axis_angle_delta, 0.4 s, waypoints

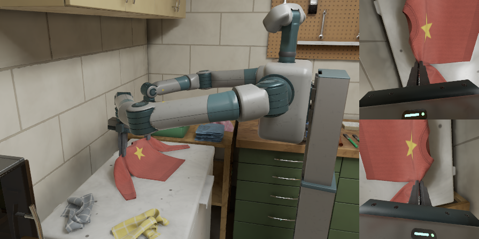R 717 -40 94, 8 0 -100, 98 -17 8, 4. L 717 192 94, 8 1 -100, -98 -17 -8, 4. Base. Camera -35 1243 665, 38 -87 -30, -91 -40 1

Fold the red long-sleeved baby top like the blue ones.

right position: 0.5 -0.9 5.9; rotation: -0.07 -0.59 0.80 7.7; gripper: 0.1
left position: 0.6 -0.8 5.9; rotation: 0.09 -0.61 -0.79 7.5; gripper: 0.2
base: 0.0 0.0 0.0
